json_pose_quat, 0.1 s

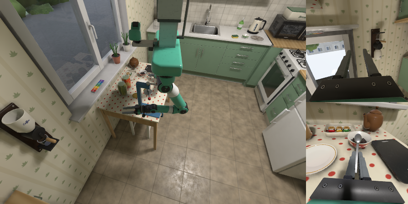R 190 -570 50, 81 -45 -37, -48 -87 0, 8. L 318 228 285, 99 8 -10, -8 100 0, 38. Base. Camera 26 906 1174, 5 -66 -75, -100 -7 0
{"right": {"position": [0.190, -0.570, 0.050], "rotation": [0.141, 0.802, -0.207, 0.542], "gripper": 0.008}, "left": {"position": [0.318, 0.228, 0.285], "rotation": [0.670, -0.031, 0.741, 0.028], "gripper": 0.038}, "base": [0.000, 0.000, 0.000]}

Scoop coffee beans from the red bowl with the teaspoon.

{"right": {"position": [0.190, -0.570, 0.051], "rotation": [0.147, 0.787, -0.202, 0.564], "gripper": 0.000}}
